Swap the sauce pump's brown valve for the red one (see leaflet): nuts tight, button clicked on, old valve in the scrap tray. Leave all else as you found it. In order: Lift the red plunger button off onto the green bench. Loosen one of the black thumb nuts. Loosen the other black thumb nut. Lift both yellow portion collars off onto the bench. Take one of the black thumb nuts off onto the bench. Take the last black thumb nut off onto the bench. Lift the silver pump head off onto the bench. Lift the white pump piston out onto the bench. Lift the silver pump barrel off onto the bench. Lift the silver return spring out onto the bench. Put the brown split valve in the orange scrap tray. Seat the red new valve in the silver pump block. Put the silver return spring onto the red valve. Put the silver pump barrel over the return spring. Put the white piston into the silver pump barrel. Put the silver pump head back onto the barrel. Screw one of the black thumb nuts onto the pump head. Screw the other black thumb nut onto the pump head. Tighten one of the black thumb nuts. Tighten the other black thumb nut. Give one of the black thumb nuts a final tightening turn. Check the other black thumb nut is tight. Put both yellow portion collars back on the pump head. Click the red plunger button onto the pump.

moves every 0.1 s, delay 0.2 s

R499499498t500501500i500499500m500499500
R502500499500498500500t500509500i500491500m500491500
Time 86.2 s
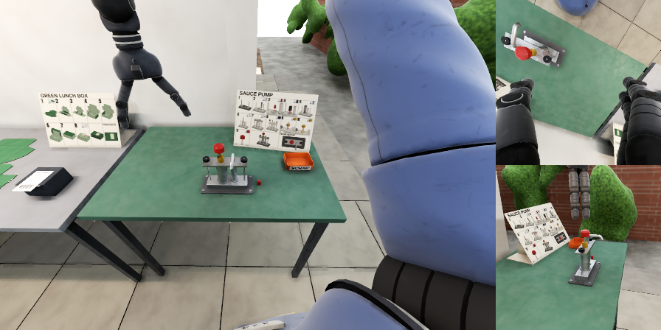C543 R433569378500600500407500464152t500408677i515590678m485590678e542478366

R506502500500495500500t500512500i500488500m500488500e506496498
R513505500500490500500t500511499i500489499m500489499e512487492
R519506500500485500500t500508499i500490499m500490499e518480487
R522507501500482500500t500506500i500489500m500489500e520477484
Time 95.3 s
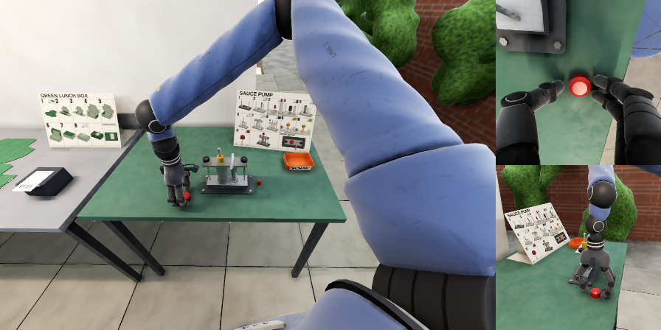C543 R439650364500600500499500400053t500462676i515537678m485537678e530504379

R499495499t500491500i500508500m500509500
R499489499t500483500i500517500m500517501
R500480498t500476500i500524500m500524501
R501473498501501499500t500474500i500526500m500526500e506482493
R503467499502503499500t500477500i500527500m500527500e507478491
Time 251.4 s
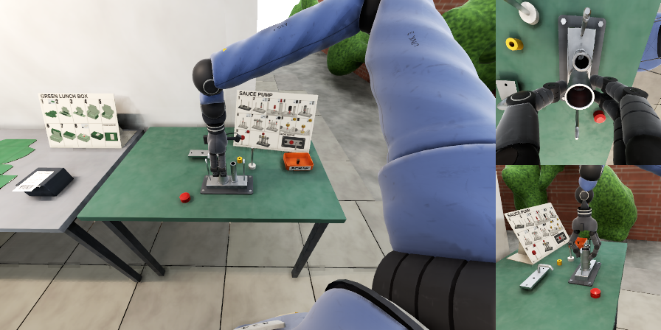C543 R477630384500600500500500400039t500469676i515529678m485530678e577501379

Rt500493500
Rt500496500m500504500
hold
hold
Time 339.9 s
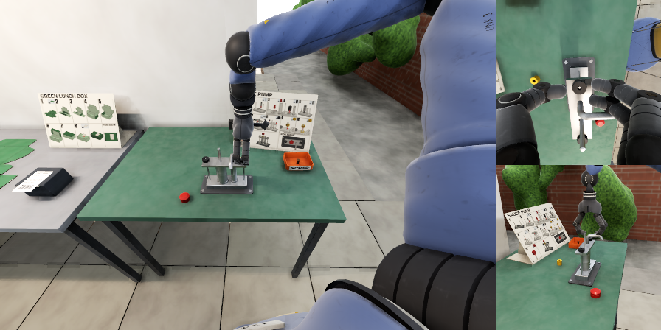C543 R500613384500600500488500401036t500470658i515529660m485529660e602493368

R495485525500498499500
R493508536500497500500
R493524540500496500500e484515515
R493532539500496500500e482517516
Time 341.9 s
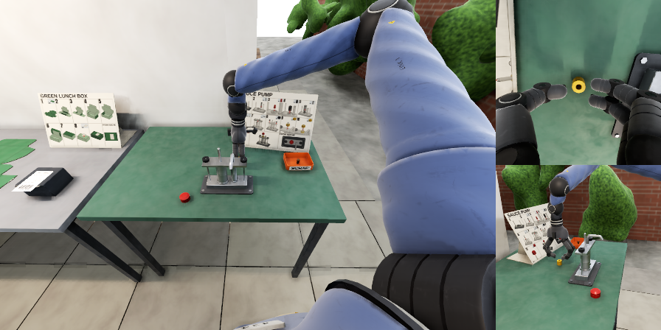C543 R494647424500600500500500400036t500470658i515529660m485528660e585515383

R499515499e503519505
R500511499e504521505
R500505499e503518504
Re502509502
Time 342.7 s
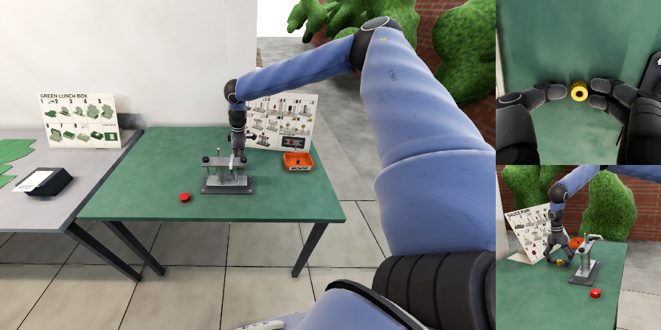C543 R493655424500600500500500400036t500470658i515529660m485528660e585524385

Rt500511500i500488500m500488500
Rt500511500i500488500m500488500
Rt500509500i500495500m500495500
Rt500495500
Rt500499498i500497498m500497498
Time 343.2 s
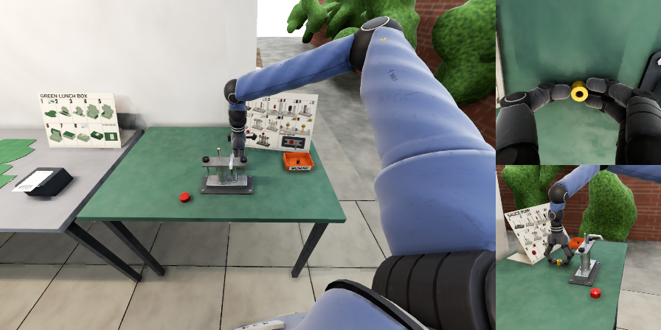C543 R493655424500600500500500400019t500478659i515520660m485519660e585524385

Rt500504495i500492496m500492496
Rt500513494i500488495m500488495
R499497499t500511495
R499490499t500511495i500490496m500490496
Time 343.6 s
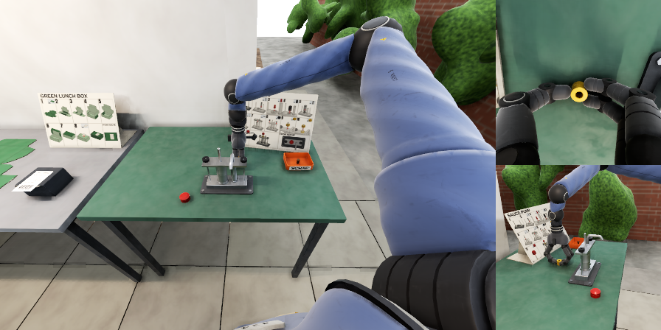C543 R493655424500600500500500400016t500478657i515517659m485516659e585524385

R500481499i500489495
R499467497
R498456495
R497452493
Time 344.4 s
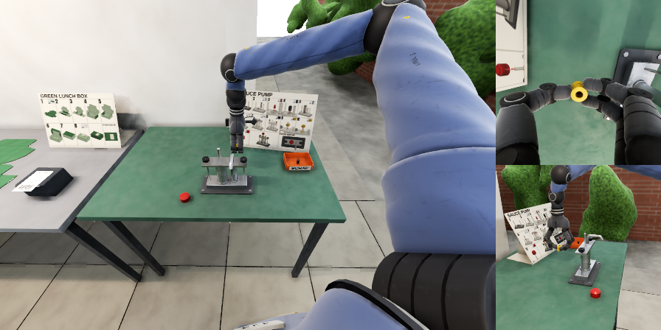C543 R492631421499600500500500400015t500479658i515516660m485515660e589512381

R488461472e491464486
R486466466e492472488
R484471462e494482492
R483478460
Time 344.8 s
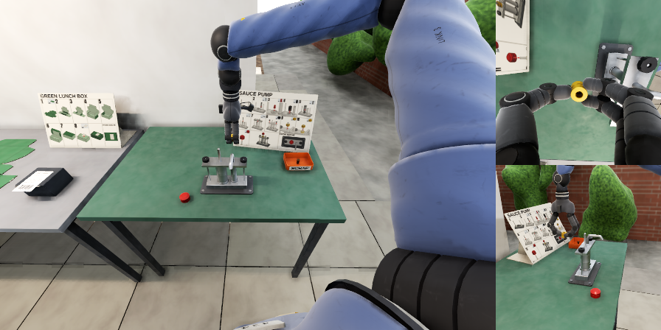C543 R488612411499600501500501400015t500479658i515516660m485515660e588497375

R482484459e488483493
R483490461499500499500e485477490
R485494466e487485493
R491498479e495497499
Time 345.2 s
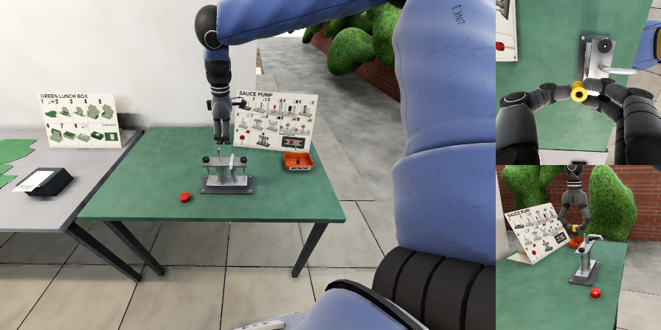C543 R481603394500600501500501400015t500479658i515516660m485515660e584488371

R496499490t500510495i500490495m500491495
hold
hold
hold
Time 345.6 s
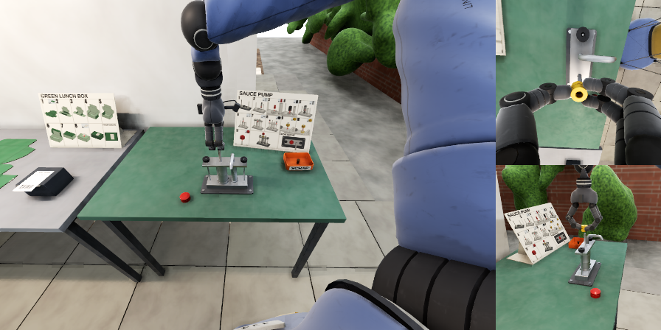C543 R477601385500600501500501400015t500479658i515516660m485515660e581484369

hold
hold
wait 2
R499502498
R498504497
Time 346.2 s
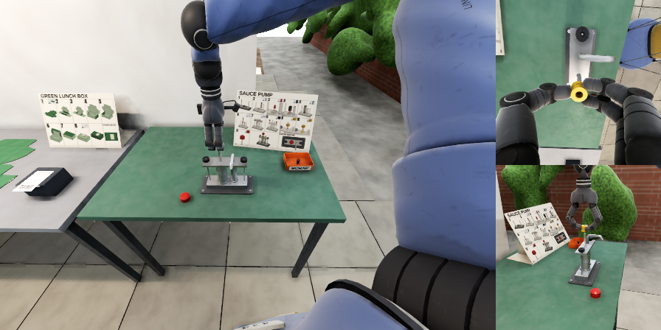C543 R477601385500600500500500400015t500479658i515516660m485515660e581484369

R498504497
R499504498
R500504498
R500504498
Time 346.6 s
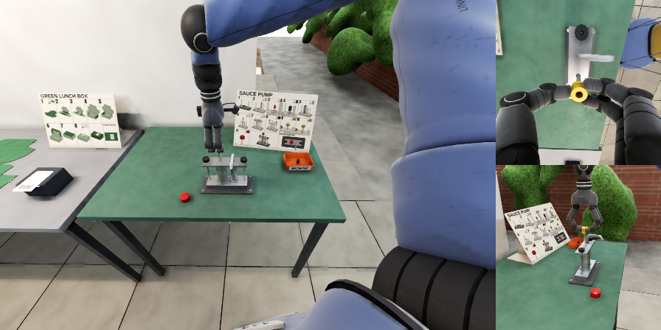C543 R477603384500600500500500400015t500479658i515516660m485515660e580485370

R499503499
R499501499
hold
hold
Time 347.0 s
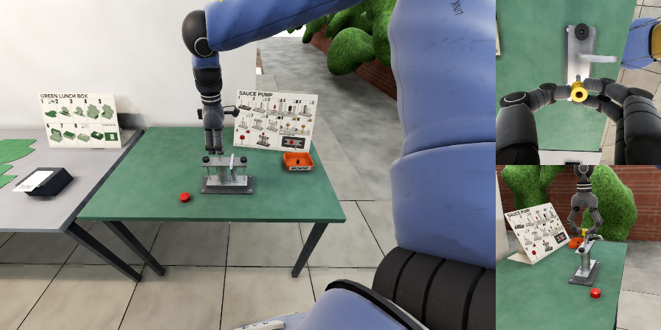C543 R477605384500600500500500400015t500479658i515516660m485515660e580486371

R500508498
R500518498
R499527499e497516510
R499531499e496517510
R499521499t500509496
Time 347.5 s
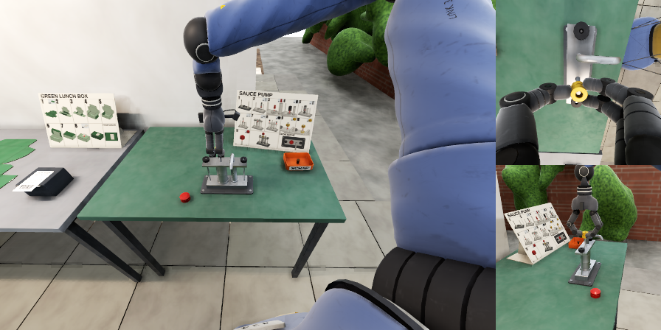C543 R477610384500600500500500400015t500479658i515516660m485515660e579489372

R499509499
R500501498
hold
hold
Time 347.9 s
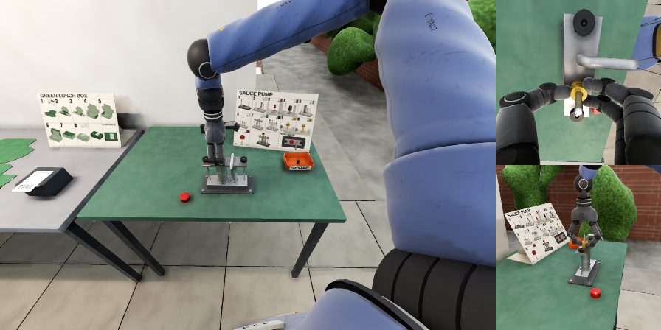C543 R477619384500600500500500400015t500479658i515516660m485515660e577493375

hold
R499499499t500505498i500495498m500496498
Rt500499500i500499500m500499500
Rt500498500i500501500m500501500
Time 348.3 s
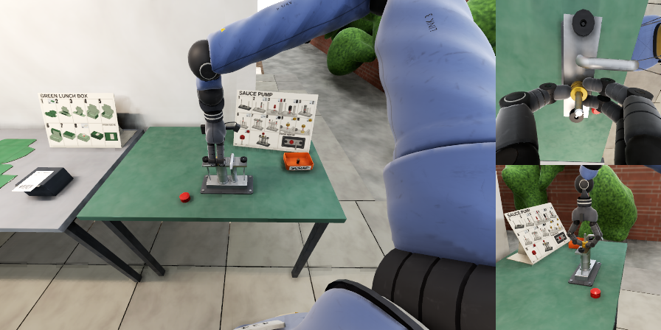C543 R477619384500600500500500400015t500479658i515516660m485515660e578493375

Rt500497500i500503500m500503500
Rt500497500i500504500m500505500
Rt500493501i500510500m500511500
Rt500493500i500510500m500511500
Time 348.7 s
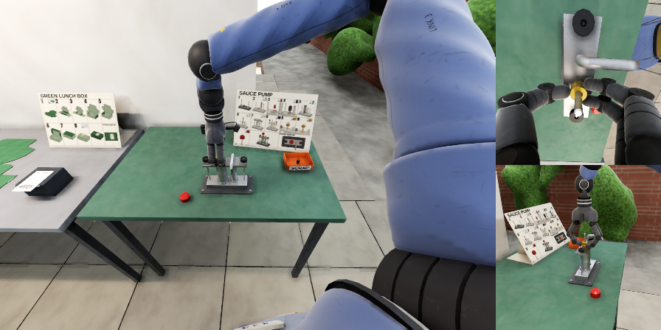C543 R477620384500600500500500400019t500476658i515518660m485517660e578493375

Rt500496500
Rm500503500
hold
Rt500501500
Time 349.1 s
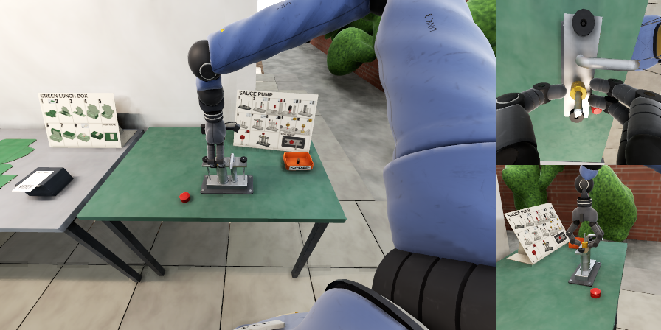C543 R477620384500600500500500400036t500469658i515528660m485528660e578493375

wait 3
R499492499
R499483499
R499471498
R500462498e506482489
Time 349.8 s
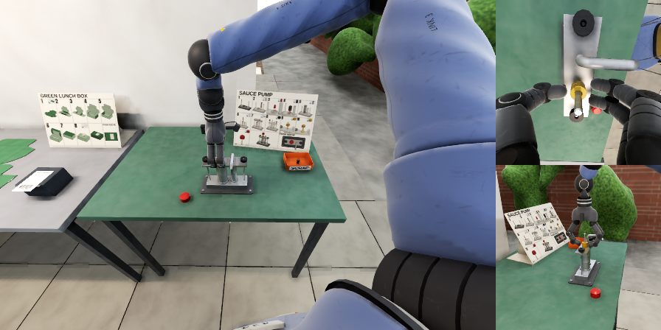C543 R477618384500600500500500400036t500470658i515528660m485528660e578493375

R500464499e505482489
R499472498e503487492
R499483499
R499491499
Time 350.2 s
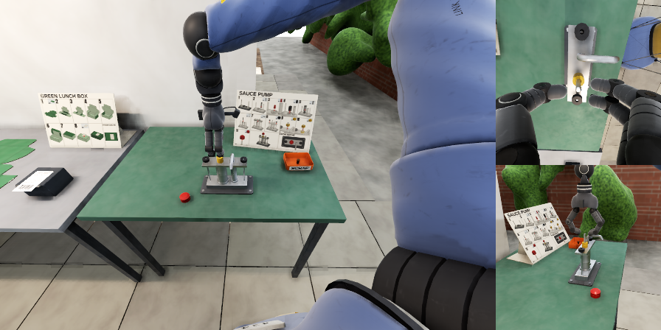C543 R477604384500600500500500400036t500470658i515528660m485528660e580485370

R499496499
hold
hold
Rm500501501
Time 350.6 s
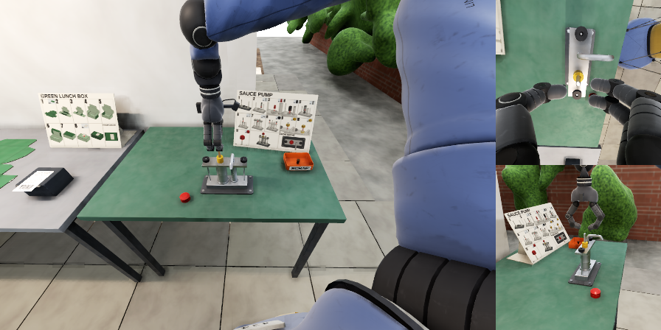C543 R477600384500600500500500400036t500470658i515528660m485528660e581483369

Rt500493507i500508506m500508507
Rt500476517i500526517m500526517
Rt500452519i500548518m500547518
Rt500454511i500551509m500551509
Rt500465501i500534501m500534501
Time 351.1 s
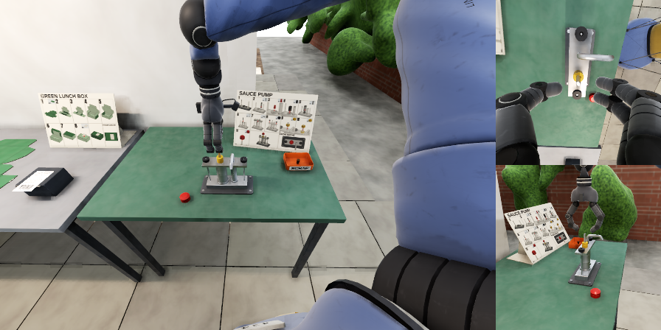C543 R477600384500600500500500400070t500454672i515546674m485546673e581483369

Rt500482497i500516498m500516498
hold
hold
R499489498t500504500i500496500m500496500
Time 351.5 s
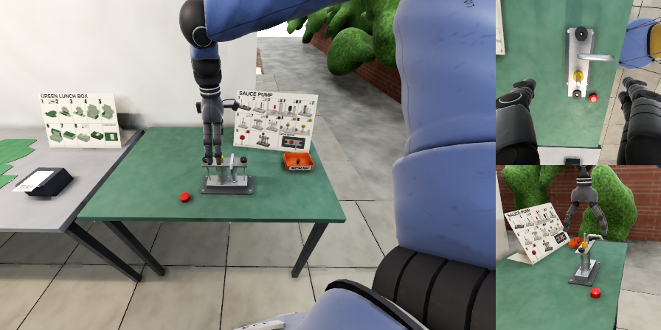C543 R477600384500600500500500400152t500410677i515590678m485590678e580483369

R496483496t500512500i500488500m500488500
R485490491t500512500i500488500m500489500
R473503485t500510499i500489499m500489499e476500504
R466518482t500507500i500489500m500489500e467507509
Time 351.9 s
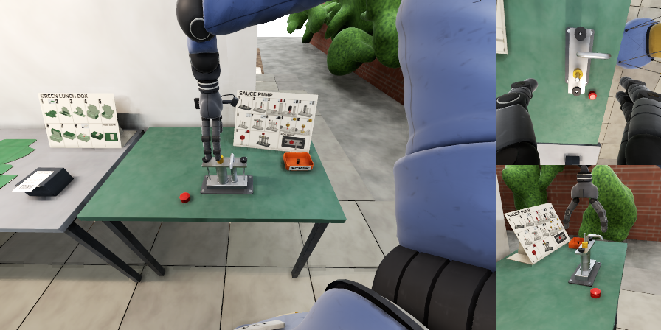C543 R475596383500600500500500400142t500417677i515582679m485582679e580481367

R464528481t500506500i500488500m500489500e464514513
R466534482t500506500i500488500m500488500e465519515
R468537481t500506500i500488500m500489500e464522515
R470538482t500507500i500488500m500489500e465523514
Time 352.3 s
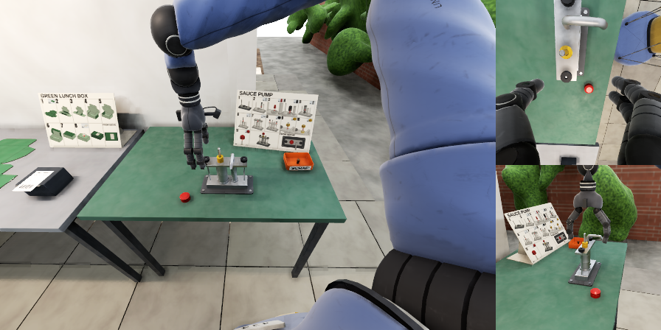C543 R461605376501600500500500400119t500427677i515567678m485568678e566483371

R470540483t500508500i500488500m500488500e465526513
R472542484t500509500i500488500m500488500e466527512
R475542485t500509500i500488500m500488500
R480541488t500509500i500488500m500488500
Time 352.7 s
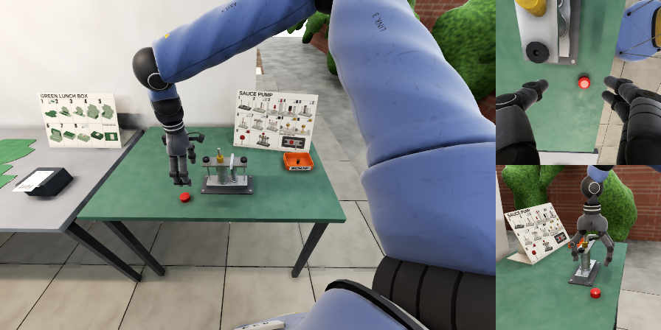C543 R447623369501600500500500400095t500436677i515553678m485554678e549492376

R486538492t500509500i500495500m500489500
R493523495t500509500i500495500m500495500
R498510497t500511500i500496500m500496500
Rt500512500
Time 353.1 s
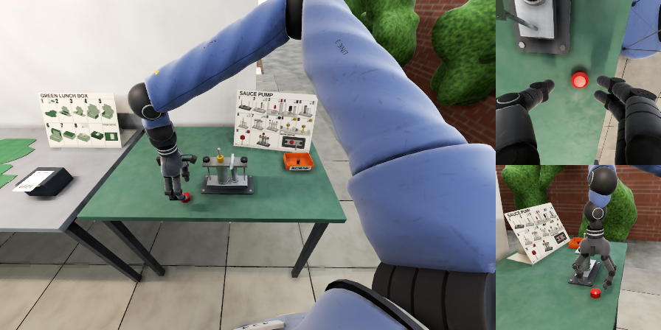C543 R440641364501600499500499400072t500447677i515541678m485540678e536505380

Rt500503499i500497499m500496499
Rt500514497i500487497m500488497
Rt500504500i500497500m500497500
R499500499t500514498i500492499m500492499
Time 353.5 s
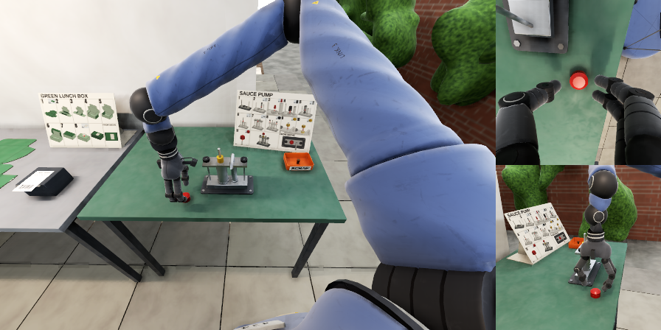C543 R440642364500600500500500400057t500457676i515537678m485536678e535507381

R499505499t500497501i500506501m500506501
R500511499i500506501m500506501e497507502
R500515499
R499516499
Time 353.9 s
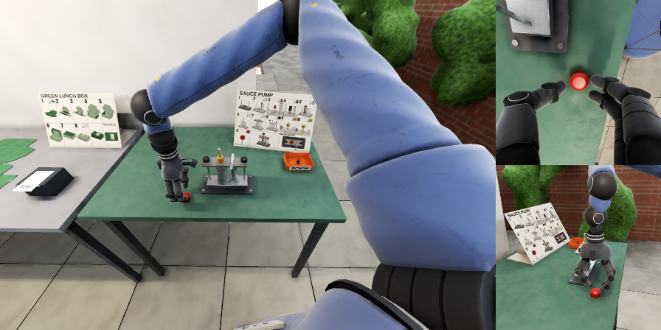C543 R439644364500600500500500400045t500465676i515533677m485532677e535508381

R499512499
R500506498
R500501498
hold
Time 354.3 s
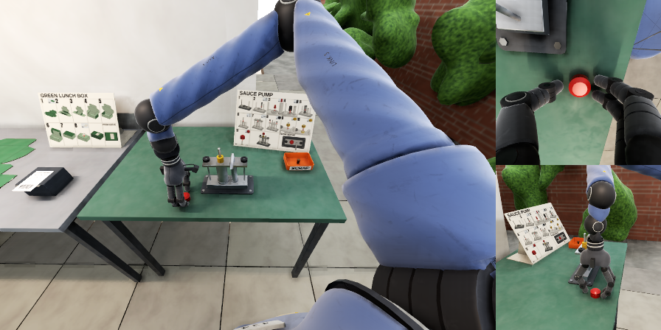C543 R440650364500600500500500400054t500461676i515537678m485537678e533511382

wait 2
Rt500508500i500492500m500492500
Rt500511500i500488500m500488500
Rt500512500i500488500m500488500
Rt500504499i500497499m500497499
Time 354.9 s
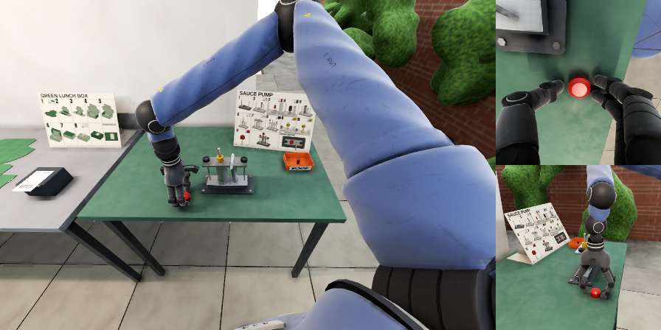C543 R440650364500600500500500400046t500465676i515533678m485533678e533512382

Rt500515495i500488496m500488496
Rt500527488i500479492m500479492
R499495499t500533485i500474490m500474490
R499487499t500531486
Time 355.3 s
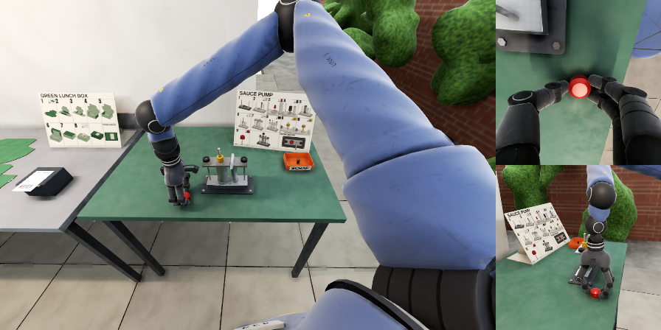C543 R440650364500600500500500400030t500473675i515526677m485526677e533512382

R502475500i500474490m500474490
R506463501t500529487i500474491e514476493
R511456505i500475491m500475491
R515455507
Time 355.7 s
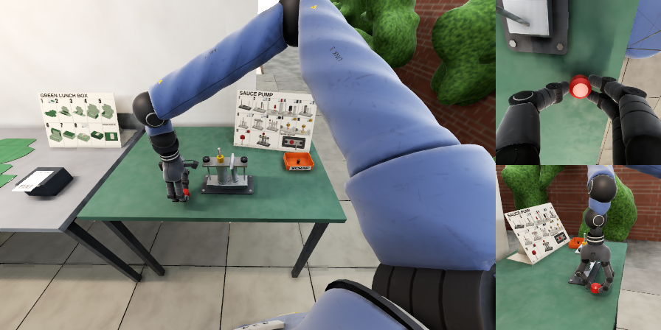C543 R440643364500600500500500400028t500475675i515526677m485525677e535508381

R519457509t500528488i500476491m500476491
R521459511e530477491
R524460512t500527489m500477492e531477490
R526462512e532480490
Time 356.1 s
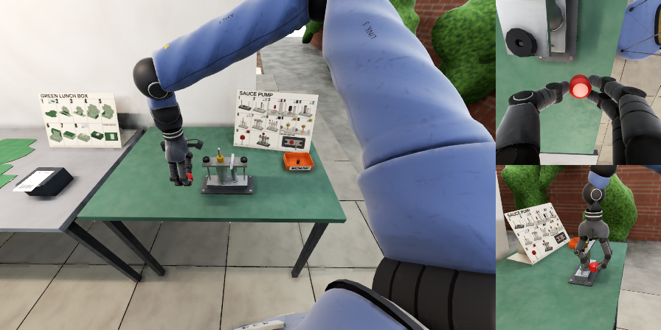C543 R448623369499600500500500400028t500475675i515526677m485525677e547496378

R528463514e534482489
R529465515t500526489i500477492e534485489
R530466516m500478492e534487489
R532469516i500478492e534488489
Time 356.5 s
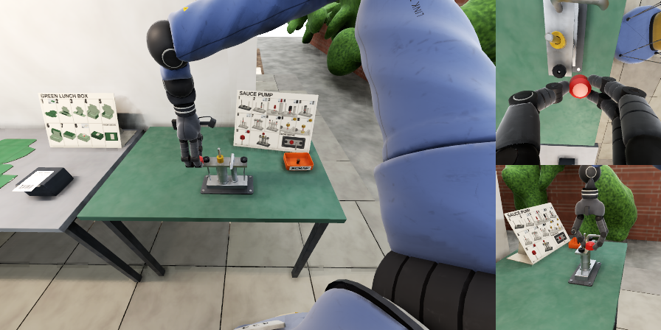C543 R460607375499600500500500400028t500475675i515526677m485525677e562486373

R530477515e531493491
R526490513e524499495
R518499509
R507502504
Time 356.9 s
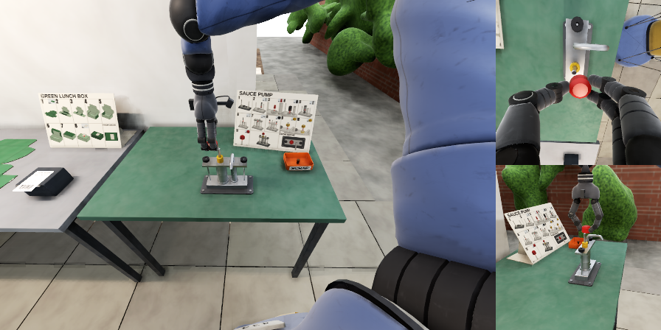C543 R473596383499600500500500400029t500475675i515526677m485525677e577481368

R500502500
hold
hold
R500499498
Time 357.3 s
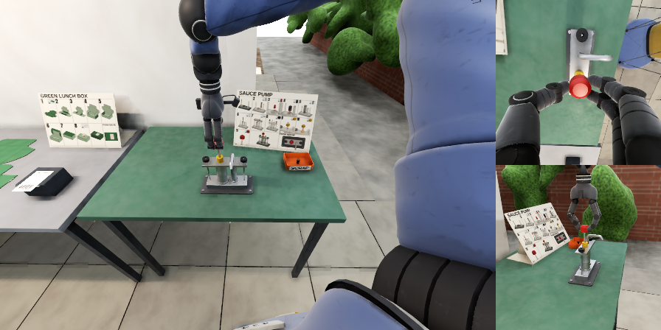C543 R477597385500600500500500400029t500475675i515526677m485525677e581482367

hold
hold
hold
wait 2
R499501499
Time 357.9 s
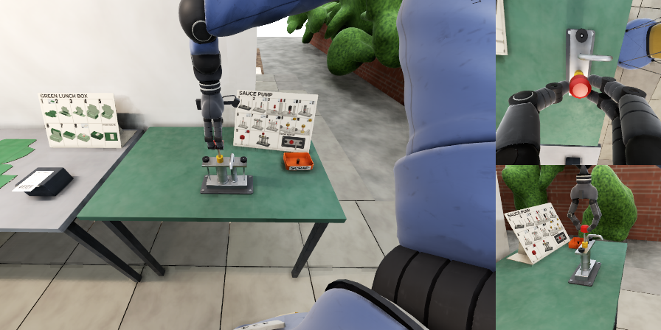C543 R477597385500600500500500400029t500475675i515526677m485525677e581482368

R499503499
R500504499
R500504499
R499504498
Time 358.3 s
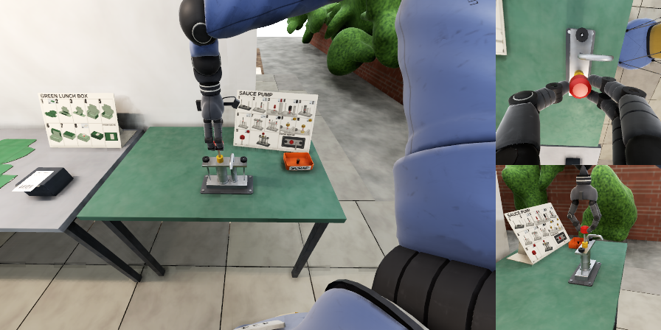C543 R477598385500600500500500400029t500475675i515526677m485525677e581482368

R499504498
R499504499
R500504499
R500504498
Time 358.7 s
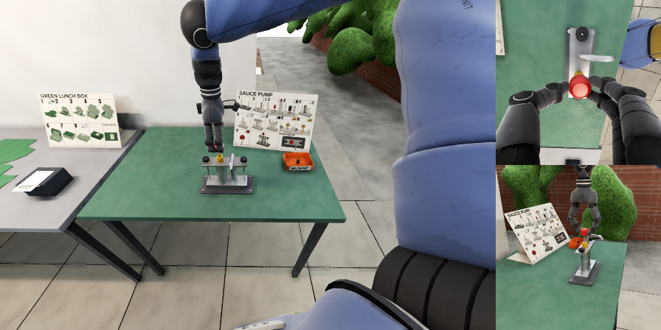C543 R477601385500600500500500400029t500475675i515526677m485525677e581484369

hold
hold
hold
Rt500524490m500479492
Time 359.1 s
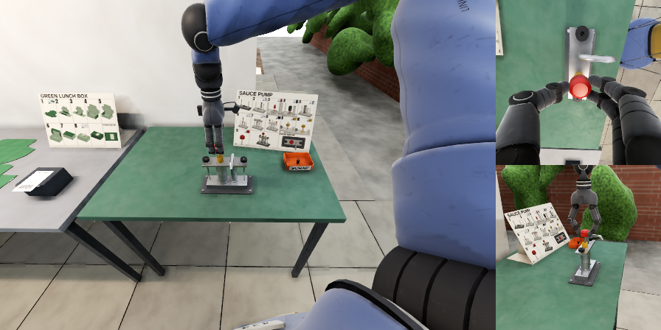C543 R477602385500600500500500400029t500474675i515526677m485525677e581485370

Rt500512496i500489497m500490497
Rt500499500i500500501m500500501
Rt500499500i500502500m500502500
Rt500498500i500503500m500503500
Rt500498500i500504500m500504500
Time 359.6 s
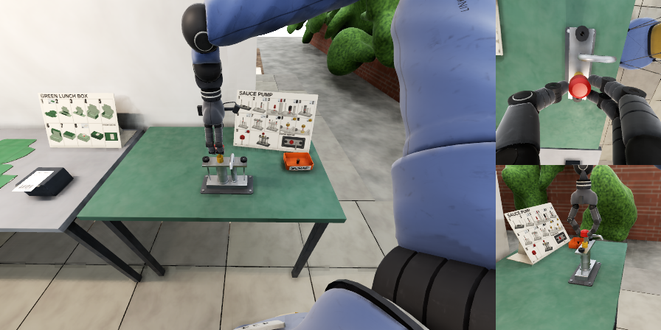C543 R477602385500600500500500400032t500472676i515526678m485526678e581485370

Rt500491500i500510500m500510500
Rt500490500
Rt500493501i500506500
hold
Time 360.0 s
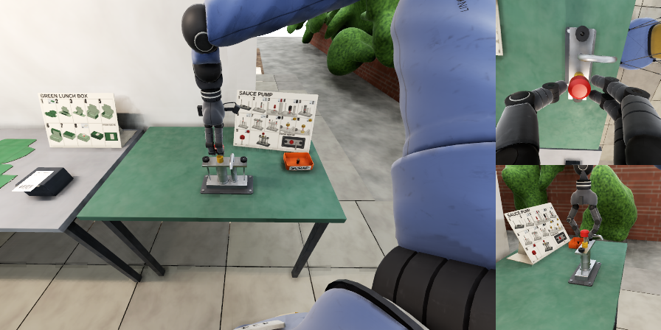C543 R477603385500600500500500400045t500466676i515533678m485533678e581485370

hold
hold
R499492499t500495500i500506500m500505500
R499483499t500486500i500514500m500514500
R499471498t500479500i500521500m500521500e503486491
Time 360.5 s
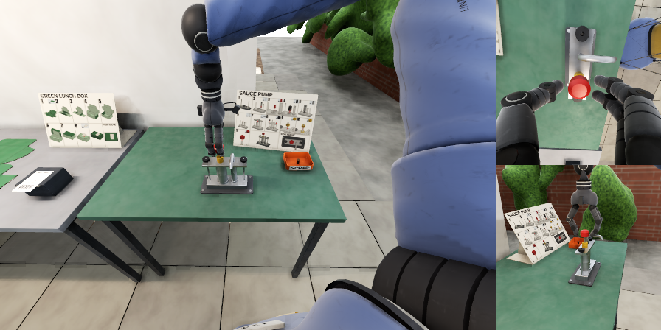C543 R477603385500600500500500400053t500461677i515537678m485537678e581485370

R497461496t500475500i500525500m500525500e502481487
R493457493t500473500i500527500m500527500e497477485
R489457491t500473499i500523500m500523500e490467477
R485459489t500479501i500520501m500520501e487467476
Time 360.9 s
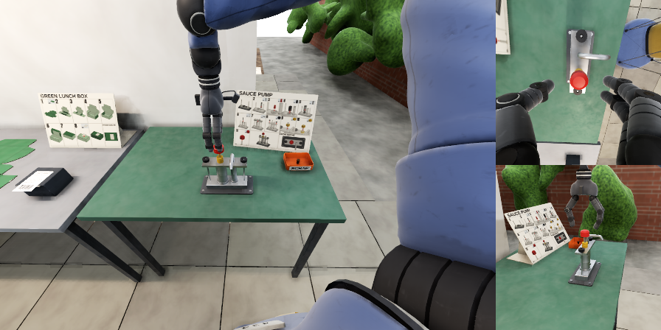C543 R476591384500600500500500400095t500441677i515557678m485558678e582479365

R482460486i500513500m500513500e487476481
R484467487500501500500t500494500i500510499m500510499e489484488
R487476489t500496499
R491485493
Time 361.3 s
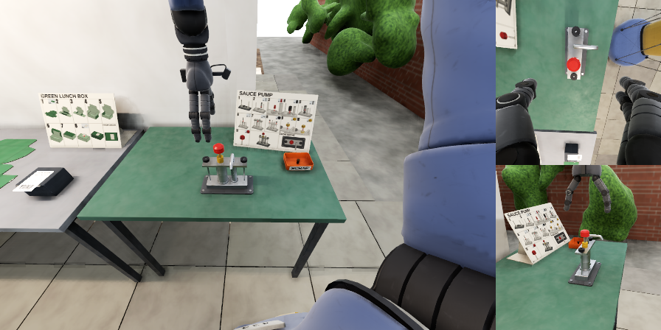C543 R471573380500600500500500400152t500411678i515586679m485586679e577465356

R495493496
hold
hold
hold
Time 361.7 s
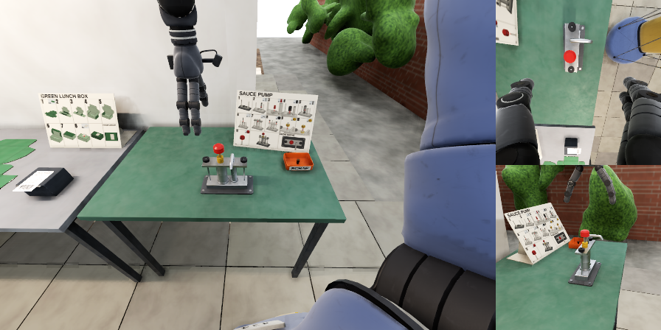C543 R467566377500600500499500400152t500407677i515591678m485591678e574462353

hold
hold
hold
hold
